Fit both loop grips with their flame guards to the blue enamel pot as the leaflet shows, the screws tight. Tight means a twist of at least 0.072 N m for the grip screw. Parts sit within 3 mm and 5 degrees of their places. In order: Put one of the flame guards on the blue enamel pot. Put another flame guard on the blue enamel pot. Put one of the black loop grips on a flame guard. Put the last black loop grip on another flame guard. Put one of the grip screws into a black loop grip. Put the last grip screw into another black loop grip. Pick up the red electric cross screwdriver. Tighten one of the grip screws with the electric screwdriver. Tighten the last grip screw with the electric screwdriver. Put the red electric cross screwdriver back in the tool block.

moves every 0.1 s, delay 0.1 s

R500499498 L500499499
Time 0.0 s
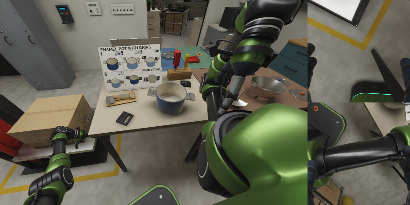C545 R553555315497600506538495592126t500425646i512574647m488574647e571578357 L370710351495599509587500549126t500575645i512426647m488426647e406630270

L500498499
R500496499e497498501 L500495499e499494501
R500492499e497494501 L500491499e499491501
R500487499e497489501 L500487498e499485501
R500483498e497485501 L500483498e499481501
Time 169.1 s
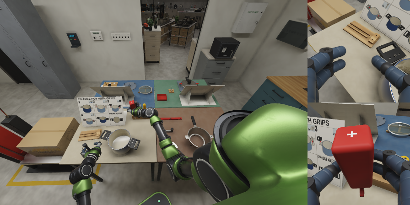C545 R460669411461541583591502542036t500472646i512524646m488525645e533657292 L394683329443557559572500570040t500529645i512472647m488472646e451660206

R498506556500525500500 L458460470
R499506550501523500500 L459460470501499502500
R498504539501518500500 L459460469
R499502528501513500500 L459460469
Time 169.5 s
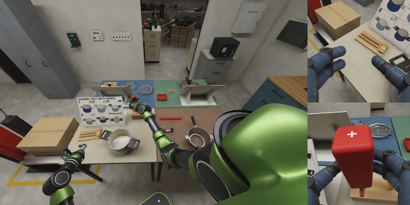C545 R460672430487541590599502514036t500472646i512524646m488525645e525652304 L380669319442555560572500570040t500529645i512472647m488472646e452660207

R499500515500508500500 L458460469500500501500
R500499506 L459460470501500501500
L461462471
L465466474
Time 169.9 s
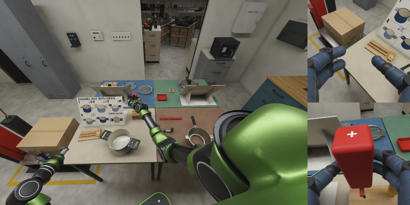C545 R460673436495541591600502504036t500472646i512524646m488525645e521648309 L365656309442554560572500570040t500529645i512472647m488472646e448660213

L472472479500499501500
L480479484
R501498499 L489488490
L496494495
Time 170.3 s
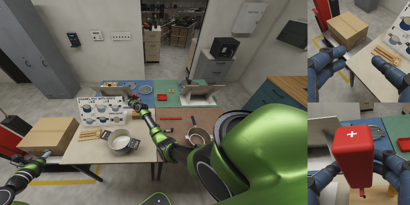C545 R460673436495541591600502504036t500472646i512524646m488525645e521648310 L356647302441554560572500570040t500529645i512472647m488472646e441660218

hold
hold
hold
R502506498
R502513498
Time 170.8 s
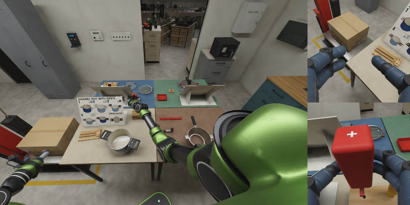C545 R460673436495541591600502504036t500472646i512524646m488525645e521648310 L355646302441554560571500570040t500529645i512472647m488472646e440660218

R502519498
R501519499500501500500
R501516499
R501511499
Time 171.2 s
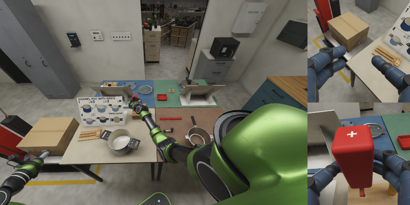C545 R461679436495541591600502504036t500472646i512524646m488525645e521648310 L355646302441554560571500570040t500529645i512472647m488472646e440660218

R501508498
R501506498
R501505498
hold
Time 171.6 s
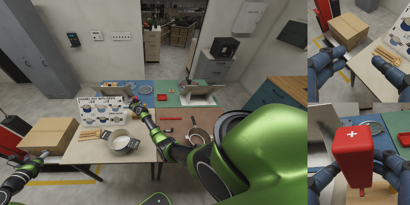C545 R461683436496541591600502504036t500472646i512524646m488525645e521647310 L355646302441554560571500570040t500529645i512472647m488472646e440660218

hold
hold
R501506499
R501513499
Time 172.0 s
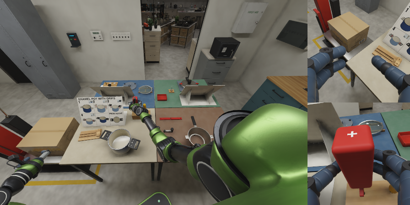C545 R461684436496541591600502504036t500472646i512524646m488525645e521647310 L355646302441554560571500570040t500529645i512472647m488472646e440660218

R501521499
R501524499
R501524499
R501521498
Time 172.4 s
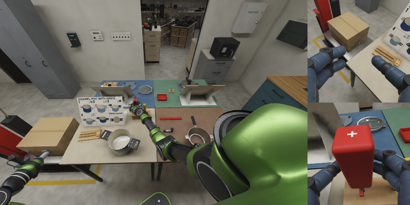C545 R460691436496541591600502504035t500472646i512524646m488525645e520646312 L355646302441554560571500570040t500529645i512472647m488472646e440660218

R502516498
R502511498
R501505499
hold
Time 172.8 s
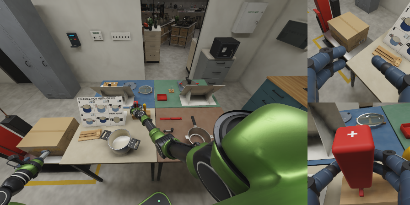C545 R461697436496541591600502504035t500472646i512524646m488525645e519645314 L355646302441554560571500570040t500529645i512472647m488472646e440660218

R501499499
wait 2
Rt500513497i500490498m500491498
Rt500501500i500499500m500499500
Rt500499500i500501500m500501500
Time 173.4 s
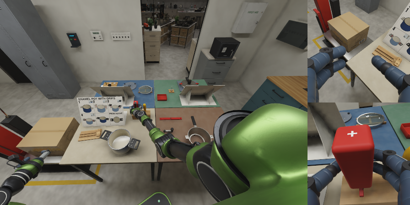C545 R461698437496541591600502504036t500471646i512525646m488525646e519644315 L355646302441554560571500570040t500529645i512472647m488472646e440660218

Rt500498500i500502500m500502500
Rt500497500i500503500m500503500
Rt500493500i500509500m500508500
Rt500484499i500517500m500516500
Rt500487499i500516500m500515500
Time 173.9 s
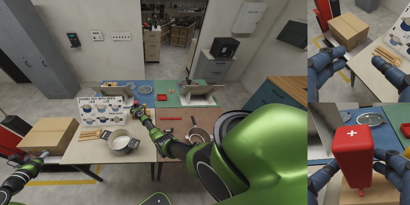C545 R461698437496541591600502504050t500465646i512532647m488532646e519644315 L355646302441554560571500570040t500529645i512472647m488472646e440660218

Rm500511501
Rt500497500
hold
Rm500501500
R501499494
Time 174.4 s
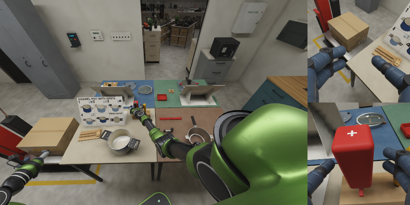C545 R461698437496541591600502504075t500453645i512545647m488545647e519644315 L355646302441554560571500570040t500529645i512472647m488472646e440660218

R502499487
R502499476
R503498465
R503495456
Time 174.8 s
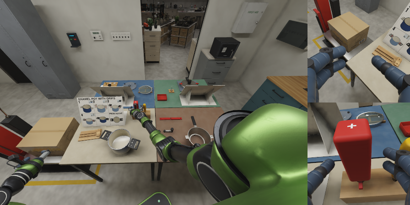C545 R461698432496541591600502504075t500453645i512545646m488545647e520647311 L355646302441554560571500570040t500529645i512472647m488472646e440660218

R503489452
R503477455
R502464462
R503456471
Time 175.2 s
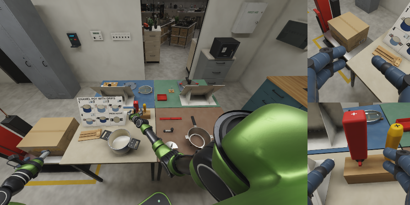C545 R461693416496541591600502504075t500453645i512545646m488546647e526655296 L355646302441554560571500570040t500529645i512472647m488472646e440660219

R502456476
R503462481
R502470485
R502480490
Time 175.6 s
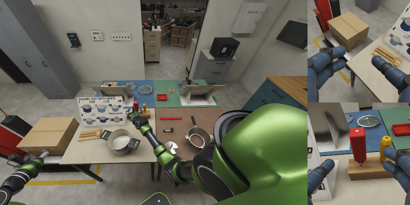C545 R462679408496541591600502504075t500453645i512545646m488546647e530658287 L355646302441554560571500570040t500529645i512472647m488472646e439660219

R501489494
hold
hold
hold
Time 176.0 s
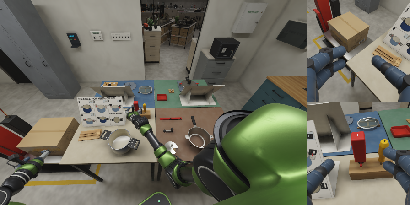C545 R462675406496541591600502504075t500453645i512545646m488546647e531658286 L355646302441554560571500570040t500529645i512472647m488472646e439660219

hold
hold
R501500500
hold
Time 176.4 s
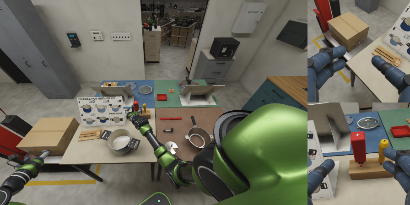C545 R462675406496541591600502504075t500453645i512545646m488546647e531658285 L355646302441554560571500570040t500529645i512472647m488472646e439660219

hold
hold
hold
hold
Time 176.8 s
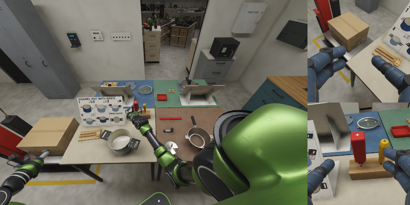C545 R462676407496541591600502504075t500453645i512545646m488546647e531658286 L355646302441554560571500570040t500529645i512472647m488472646e439660219

done
